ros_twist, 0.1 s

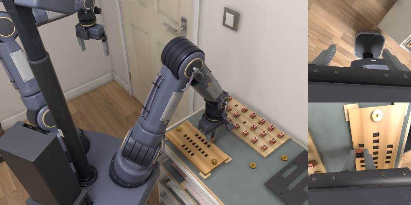R 327 -375 82, 0 0 -100, -87 50 0, 19. L 405 186 332, 0 0 -100, 0 -100 0, 110. Base. Camera -423 -508 984, 65 33 -68, 41 -91 -5

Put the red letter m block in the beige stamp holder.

right_twist: {linear: {x: -0.006, y: 0.000, z: -0.061}, angular: {x: 0.00, y: 0.00, z: 0.00}}
right_gripper: {position: 0.000}
left_twist: {linear: {x: 0.000, y: 0.000, z: 0.000}, angular: {x: 0.00, y: 0.00, z: 0.00}}
left_gripper: {position: 0.110}
cmd_vel: {linear: {x: 0.000, y: 0.000}, angular: {z: 0.00}}
